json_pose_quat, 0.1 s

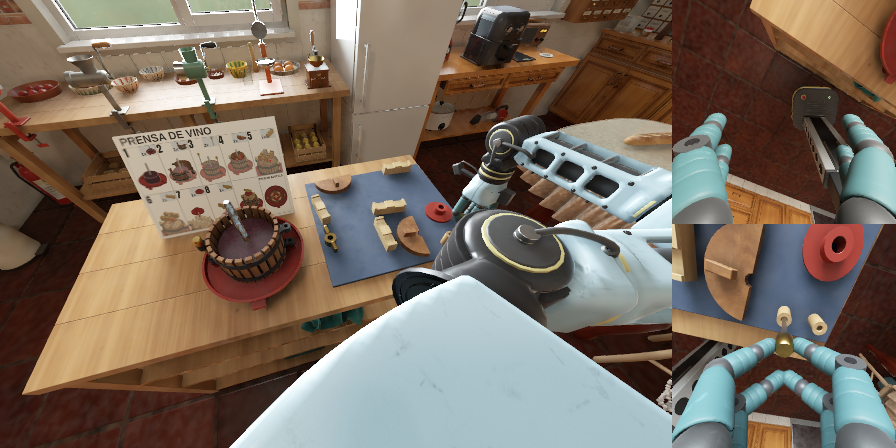R 128 -549 138, -10 3 -99, -24 -97 0, 13, tips 19 -14 130, 19 15 131, -19 5 127, -19 -5 127. L 327 306 345, 0 0 -100, 0 -100 0, 112, tips 19 66 131, 19 -66 131, -19 -66 131, -19 66 131. Base. Head -44 52. Camera 105 -53 586, 44 -43 -79, -69 -72 0
{"right": {"position": [0.128, -0.549, 0.138], "rotation": [0.008, -0.991, 0.120, 0.053], "gripper": 0.013, "thumb": [0.019, -0.014, 0.130], "index": [0.019, 0.015, 0.131], "middle": [-0.019, 0.005, 0.127], "ring": [-0.019, -0.005, 0.127]}, "left": {"position": [0.327, 0.306, 0.345], "rotation": [0.000, 1.000, 0.000, -0.001], "gripper": 0.112, "thumb": [0.019, 0.066, 0.131], "index": [0.019, -0.066, 0.131], "middle": [-0.019, -0.066, 0.131], "ring": [-0.019, 0.066, 0.131]}, "base": [0.000, 0.000, 0.000], "head": [-0.768, 0.908]}

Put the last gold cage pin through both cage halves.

{"right": {"position": [0.127, -0.548, 0.166], "gripper": 0.000, "thumb": [0.019, 0.008, 0.120], "index": [0.019, -0.018, 0.112], "middle": [-0.019, -0.017, 0.113], "ring": [-0.019, 0.016, 0.114]}, "left": {"position": [0.327, 0.307, 0.345], "rotation": [0.001, 1.000, 0.000, 0.000]}}
